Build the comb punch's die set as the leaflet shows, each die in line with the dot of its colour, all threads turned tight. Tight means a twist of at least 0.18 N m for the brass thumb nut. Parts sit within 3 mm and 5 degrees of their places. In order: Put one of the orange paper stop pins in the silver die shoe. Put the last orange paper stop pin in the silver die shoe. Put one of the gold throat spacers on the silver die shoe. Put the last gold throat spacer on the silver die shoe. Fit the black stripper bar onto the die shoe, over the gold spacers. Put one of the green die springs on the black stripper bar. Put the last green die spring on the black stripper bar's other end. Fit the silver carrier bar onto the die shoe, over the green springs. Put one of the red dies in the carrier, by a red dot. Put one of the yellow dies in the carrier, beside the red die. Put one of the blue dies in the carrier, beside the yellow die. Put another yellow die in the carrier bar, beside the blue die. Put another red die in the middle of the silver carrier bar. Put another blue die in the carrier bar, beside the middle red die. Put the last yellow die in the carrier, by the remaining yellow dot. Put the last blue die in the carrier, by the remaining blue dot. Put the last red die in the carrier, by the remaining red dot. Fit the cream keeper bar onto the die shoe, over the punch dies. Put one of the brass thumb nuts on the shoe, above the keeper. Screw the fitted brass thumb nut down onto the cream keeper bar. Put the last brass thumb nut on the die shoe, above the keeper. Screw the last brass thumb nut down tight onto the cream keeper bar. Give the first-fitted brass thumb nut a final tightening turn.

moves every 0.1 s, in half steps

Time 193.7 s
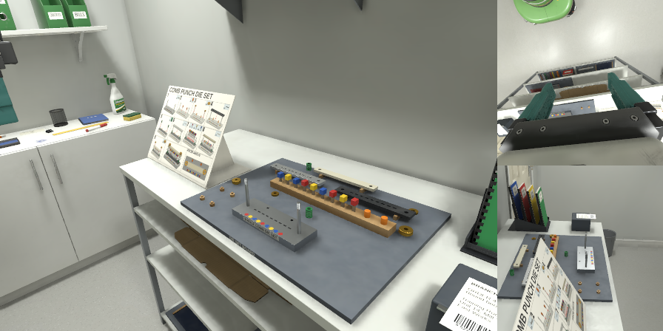C523 R388526387500600500435500576094e318477345

hold
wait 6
B503499500
B509497500
B514495501
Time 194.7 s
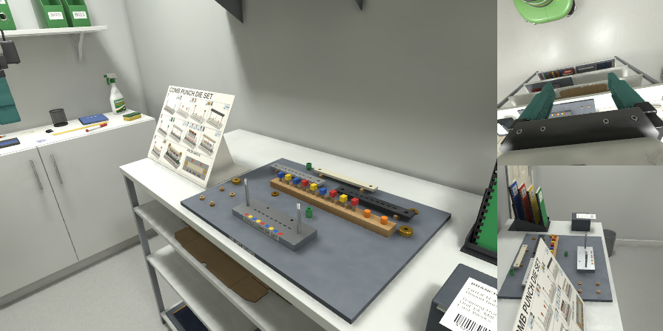C523 R390526388500600500435500576094e319477346

B519493501
B524491501
B529489501
B533488501
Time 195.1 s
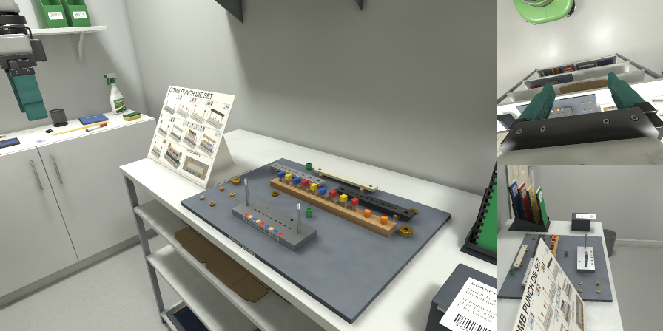C523 R400526392500600500435500576094e330477350

B536487501
B539486501
B541485502
B542485502
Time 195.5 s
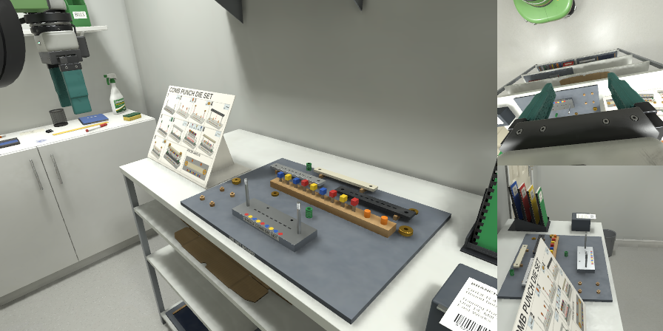C523 R417526399500600500435500576094e347477356

B543485501
B543485501
B542485502
B540485502
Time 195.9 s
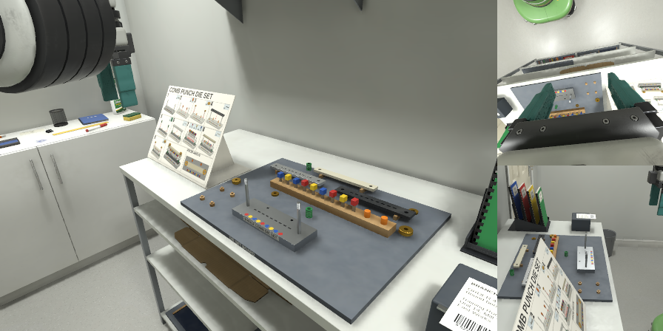C523 R435526406500600500434500576094e365477363

B537486501
B534488501
B531489501
B527490501
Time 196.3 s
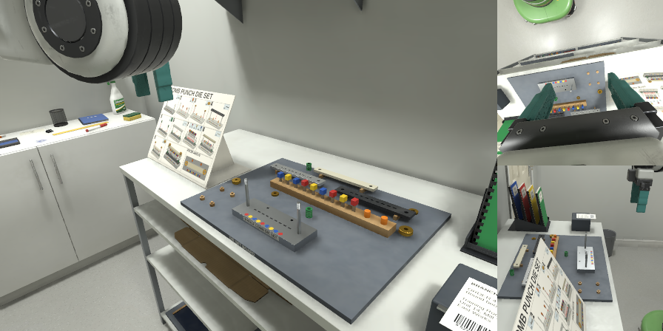C523 R450526412500600500434500575094e380477369

B522492501
B516494501
B510496500
B505498500
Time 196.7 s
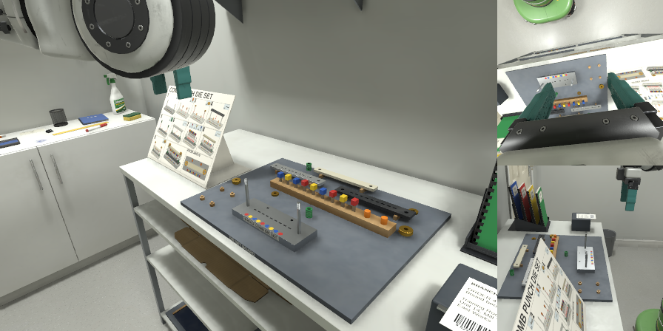C523 R457526415500600500434500575094e388477372

hold
hold
hold
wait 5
E500493
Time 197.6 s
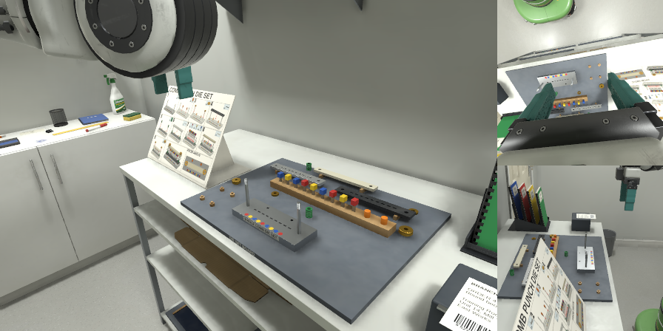C523 R457526415500600500434500575094e388477372

E491481
E458483
E418489
E410522
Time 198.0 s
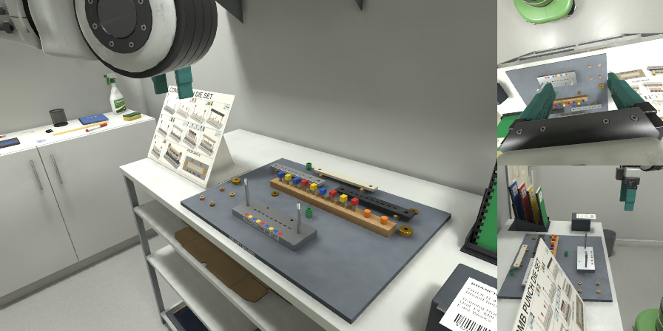C523 R457526415500600500434500575094e388477372

E439573
E471611
E490623
E497610
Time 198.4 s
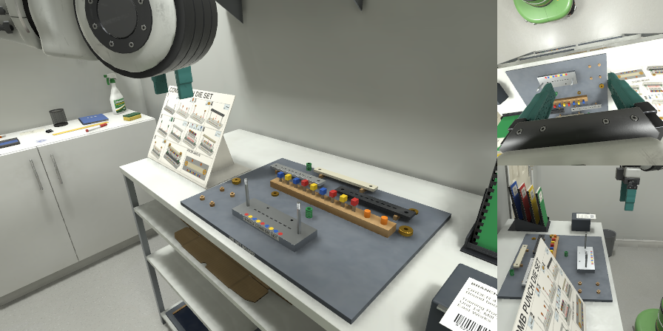C523 R457526415500600500434500575094e388477372

E499582
E500548
hold
hold
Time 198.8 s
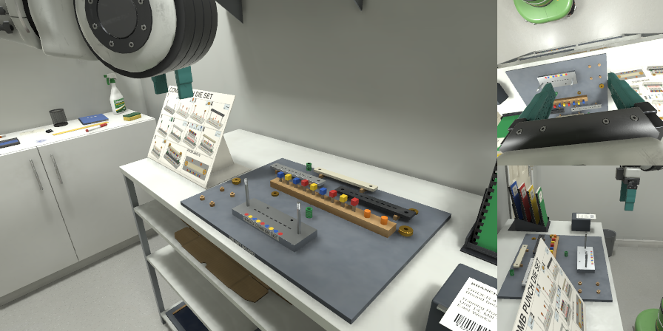C523 R457526415500600500434500575094e388477372

hold
hold
hold
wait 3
R500502500e499496502
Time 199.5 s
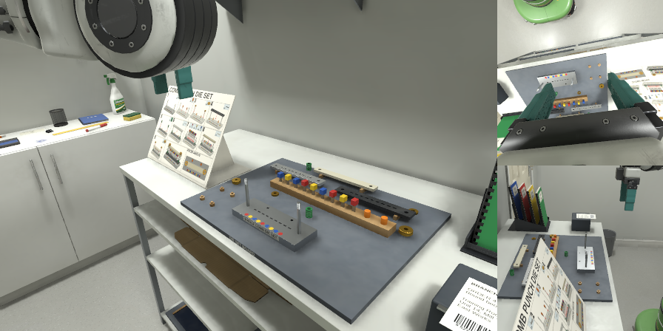C523 R457526415500600500434500575094e388477372

Re497492501
Re497490501
Re497488501
Re497486501
